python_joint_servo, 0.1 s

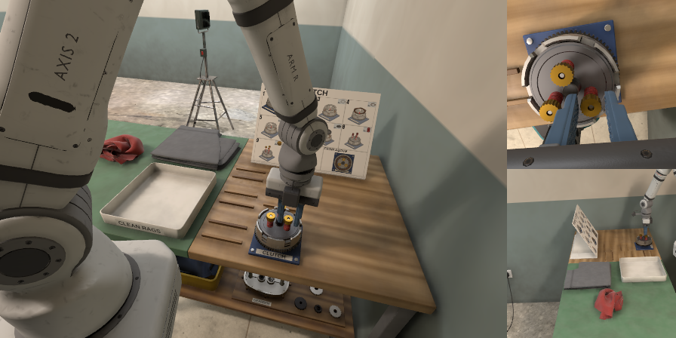R joints 64 25 129 1 27 -44, 236 -363 921, 1 0 -100, -36 -93 0, 27. Torso joints 535. Base. Camera -155 -242 1333, 82 -7 -57, -7 -100 3
arm.servo_j([1.122, 0.430, 2.243, 0.011, 0.464, -0.764])
arm.gripper.move(0.027)
torso.move(0.535)
base.move(0.000, 0.000, 0.000)

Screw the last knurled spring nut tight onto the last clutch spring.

arm.servo_j([1.121, 0.429, 2.244, 0.006, 0.463, -1.248])
